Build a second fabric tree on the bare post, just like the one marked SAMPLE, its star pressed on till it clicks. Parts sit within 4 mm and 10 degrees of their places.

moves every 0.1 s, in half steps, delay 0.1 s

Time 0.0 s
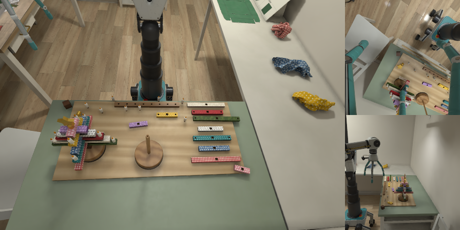C558 R387597388500600500600500506175t500404700i583548700m417548700e342541462

R504496502
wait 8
R503494500
R503480500t500506500i495497500m505497500e507476510
R504462499t500512500i490494500m510494500e514450515
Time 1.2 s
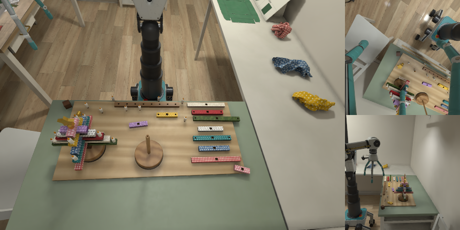C558 R387596388500600500600500506175t500406700i581547700m419547700e343540463

R510446493t500511500i490494500m510494500e518438508
R516440488t500511500i491495500m509495500
R524448476t500511500i490495500m510495500
R533462465t500511500i491495500m509495500
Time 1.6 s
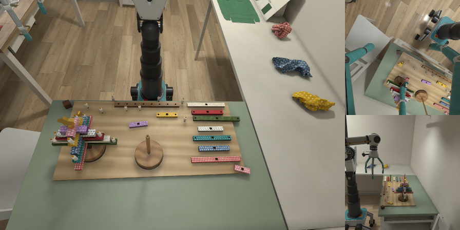C558 R389588386500600500600500506142t500423700i567539700m433539700e346529463

R539476456t500511500i491495500m509495500
R543486452t500511500i491494500m509494500
R546492450t500511500i491494500m509494500
R546496450t500509500i491495500m509495500
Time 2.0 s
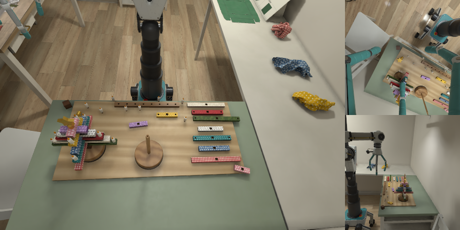C558 R395585379500600501600500506113t500438700i555531700m445531700e352518456

R546498450t500511500i486492500m514492500
R546500450t500501500i499500500m501500500
R546502450t500504500i494497500m506497500
R546502450t500498500i503502500m497502500
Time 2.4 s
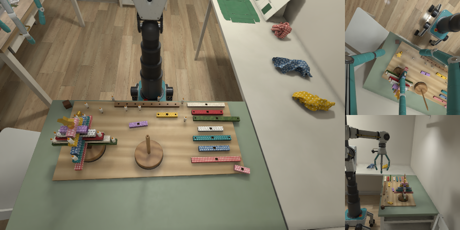C558 R402585370500600501600500506096t500445700i547527700m453527700e358510447

R546502450e529482446
R545504451e524494446
R537514461e513504452
R530522470e507508464
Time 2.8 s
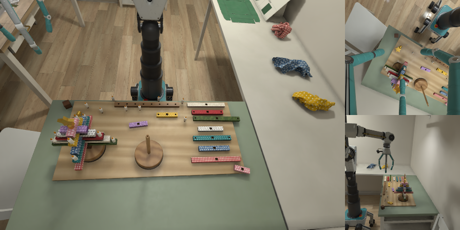C558 R409586362500600501600500506099t500444700i548528700m452528700e364506438

R518520484
hold
hold
hold
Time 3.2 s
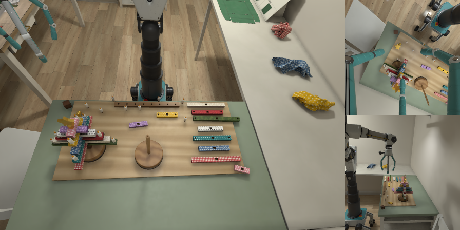C558 R411589359500600500600500506099t500444700i548528700m452528700e365507435

R503498503
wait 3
R504496504
R505494506
hold
R504496504
hold
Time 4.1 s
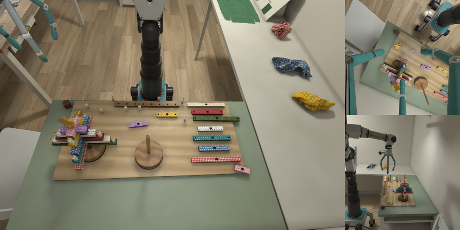C558 R411589360500600500600500506099t500444700i548528700m452528700e365507435

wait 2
R500496503
R496496501499500499500
R489494502496500498500
R482492501494500497500
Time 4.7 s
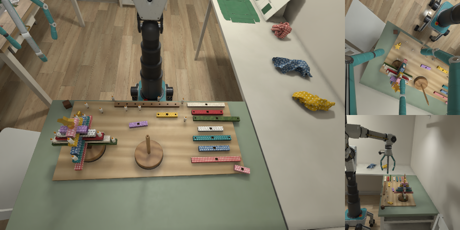C558 R410589360501600500600499506099t500444700i548528700m452528700e364507436

R474490502494500497500e479514527
R469488501493498495500e477516532
R462488503492498494500e473520538
R456488502490498493500e468526542
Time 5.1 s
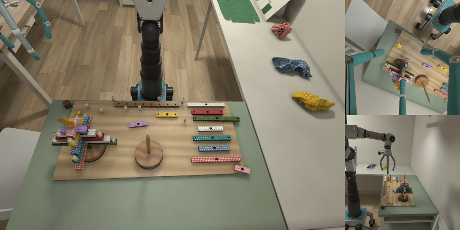C558 R406587359503600496600497507099t500444700i548528700m452528700e361509441

R452490504489496491500e464534547
R450492502488496490500e463538548
R450494502485494489500e460546551
R449496503485494489500e460552551
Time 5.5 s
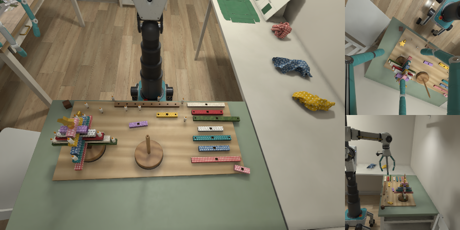C558 R398586359510599489599491509099t500444700i548528700m452528700e355514448

R450500502484492488500e460560548
R453504502484490488500e460568548
R458510498482486486500e460576542
R465514497481484485500e462582538
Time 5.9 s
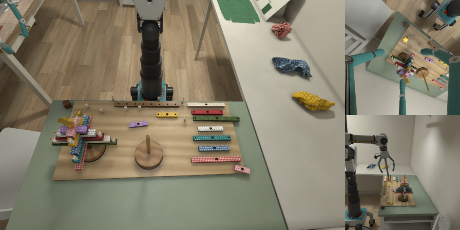C558 R390587358518596481598485516099t500444700i548528700m452528700e349524456

R473520492479480484500e463588531
R484524488478478485500e466594523
R494526481478476485500e470600511
R507528475477472486500e475602499
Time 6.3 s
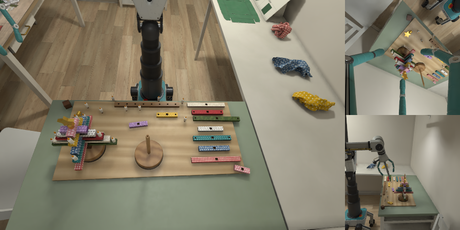C558 R386590356530591472593479529099t500444700i548528700m452528700e343538461

R521528467475470488500e479602489
R537528461474466489500e486598475
R551524456472462490500e490594463
R565518449471460492500
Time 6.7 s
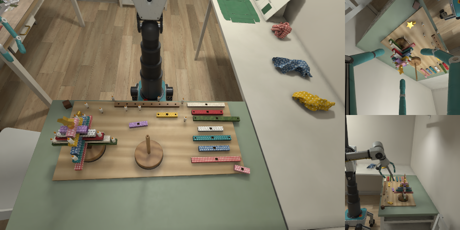C558 R391595349542584466584478549099t500444700i548528700m452528700e340555457

R579512444471458494500
R592506443469456496500e509568430
R603500441467454500500e515556419
R612490441466452501500e519536420
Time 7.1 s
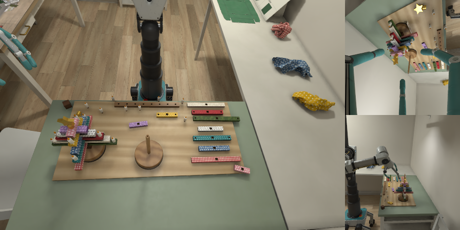C558 R405597340553577465569485571099t500444700i548528700m452528700e342568446

R620482444464448506500e525530412
R627478449466446510500e530516408
R626478457467446514500e534504407
R619482467468446518500e537492410
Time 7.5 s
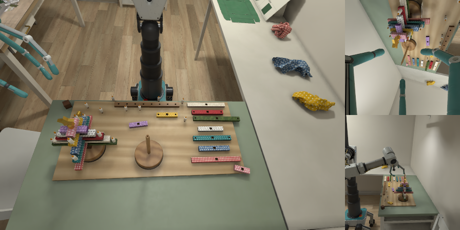C558 R425594331560573467545503589099t500444700i548528700m452528700e347572430

R609488476472444523500e539480413
R595498486475442529500e542468415
R580504492480440535500e542458424
R562510500483440537500e544450427
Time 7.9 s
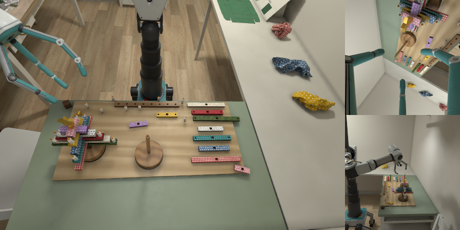C558 R441594328558578476512521597099t500444700i548528700m452528700e354567415

R545512505488440541500e544444435
R531512507490442542500e544444441
R518508508492446542500e546438450
R508504509492450542500e543434458
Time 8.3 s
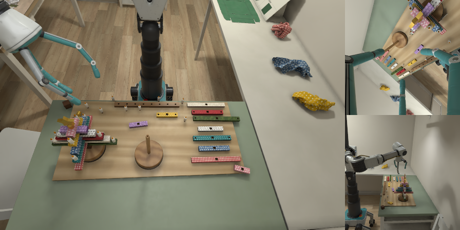C558 R447597329545588488474526593099t500444700i548528700m452528700e361558405

R497498508495452542500e540434464
R488492508497456541500e538438471
R483486505498460537500e536440475
R480486505500466535500e533440483
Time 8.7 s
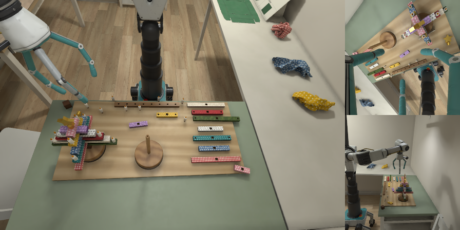C558 R444597331526596495446519582099t500444700i548528700m452528700e368547399

R477482505500470533500e529442490
R477478505502474528500e527448491
R477478505502476526500e524454494
R479478503500480521500e520464495
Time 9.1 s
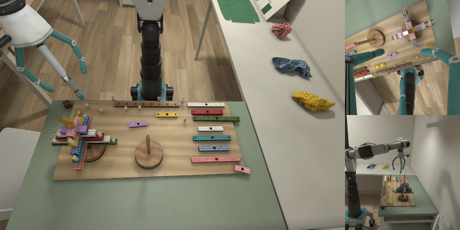C558 R439595331511599499431508572099t500444700i548528700m452528700e373538397

R483482502501484518500e517468498
R487482504501490516500e513476499
R490486504501492510500e510482499
R496490504501494507500
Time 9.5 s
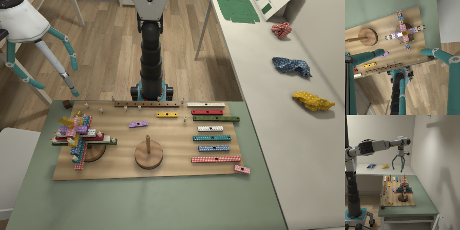C558 R435592331502600500426501567099t500444700i548528700m452528700e376533397

hold
hold
hold
hold
B502506500
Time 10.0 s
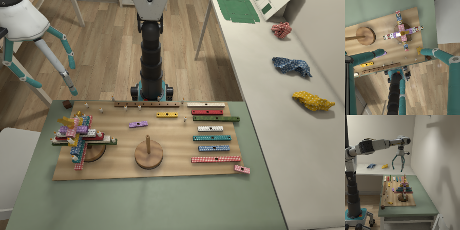C558 R435592331500600500425500566099t500444700i548528700m452528700e376532397

B504516500
B507529500
B511540500
B514550500
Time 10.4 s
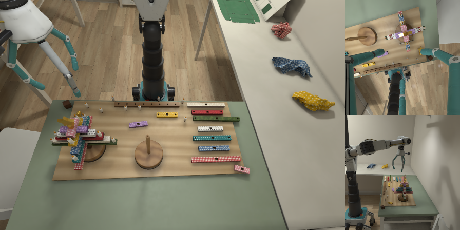C558 R441592330501600500425501566099t500444700i548528700m452528700e388532394

B515557500
B516562500
B517563500
B517563500
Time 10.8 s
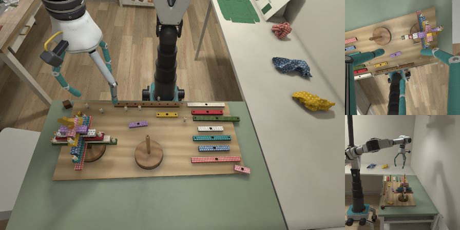C558 R469592325500600500425500566099t500444700i548528700m452528700e414531389

B517561500
B516557500
R494498503 B514550500
B511542500
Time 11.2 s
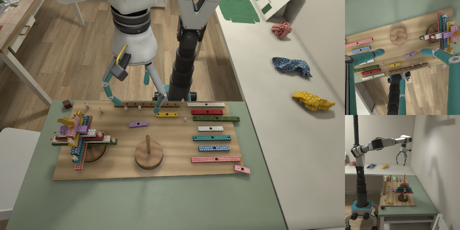C558 R494592319500600500425500566099t500444700i548528700m452528700e437532384

B508532500
B505521500
hold
hold
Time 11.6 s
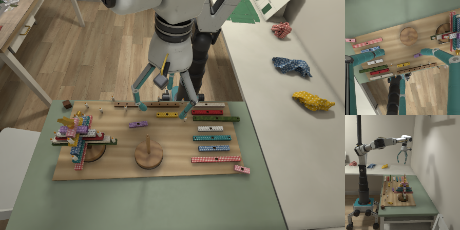C558 R507592317500600500425500566099t500444700i548528700m452528700e446532383

hold
hold
hold
hold
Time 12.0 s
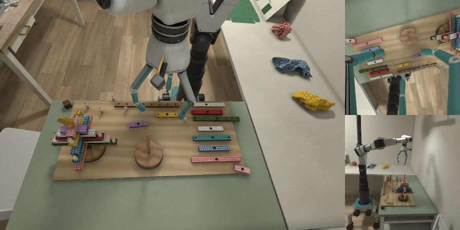C558 R504592317501600500425500566099t500444700i548528700m452528700e446532383

hold
hold
hold
hold
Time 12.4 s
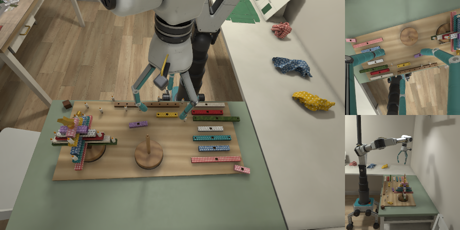C558 R506592317500600500425500566099t500444700i548528700m452528700e447532383

hold
R485500514t500505500i496497500m504497500
R465504527t500511500i491495500m509495500
R437516541t500511500i490494500m510494500
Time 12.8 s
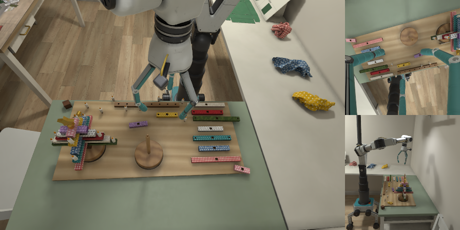C558 R504592317500600500425500566093t500448700i546526700m454526700e445533384

R418528553t500512500i490494500m510494500
R407542558t500512500i490494500m510494500
R404550561t500512500i489494500m511494500
R404556561t500513500i489494500m511494500
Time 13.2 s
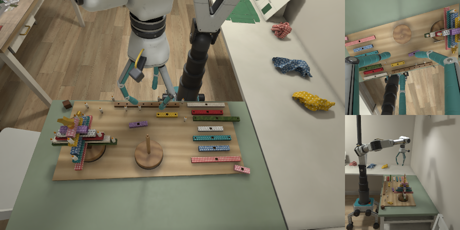C558 R491597325500600500425500566061t500465700i532519700m468519700e433539395

R405560562t500513500i489494500m511494500
R407562561t500502499i498499499m502499499e438550584
R408564560t500512496i484491495m516491495e442550588
R410566558t500504500i497498500m503498500e449550587
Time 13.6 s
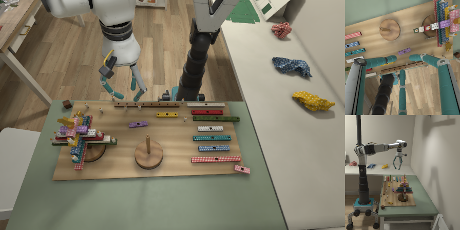C558 R475607335500600500425500566037t500476699i522513699m478513699e422547408

R410570558i498499501m502499501
R413574556t500508498i489493497m511493497
R415578556t500499500i500500501m500500501
R418582553
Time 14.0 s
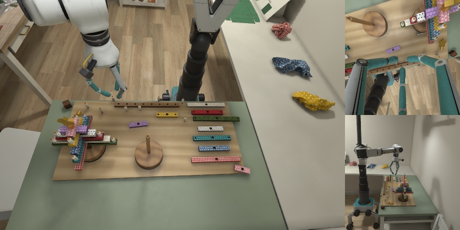C558 R460619344501600500425500566011t500487697i510505697m490505697e415555422

R420586552
R424590550
R429594546
R434598544
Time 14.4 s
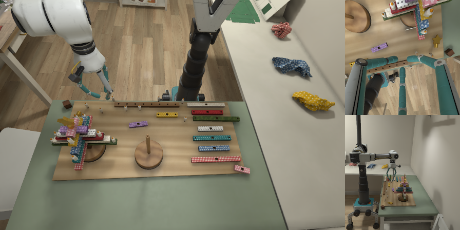C558 R446634352501600500425500566026t500480699i517510700m484510700e412563435

R440602538
R450608535
R461608528
R475596520
